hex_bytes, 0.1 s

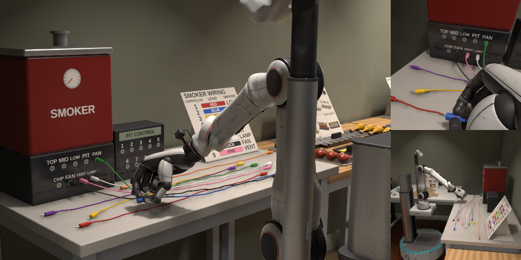R -151 489 1491, -41 85 -32, -69 -6 72, 0, tips 25 52 154, 26 79 157, 9 63 91, -14 59 81, -31 59 73. Base. Camera 522, 0 18 98, 100 0 0

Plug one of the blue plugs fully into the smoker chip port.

89D8A276B78A7EA891FFF8008008008097EE7F88008067F1800800800800800800800800800
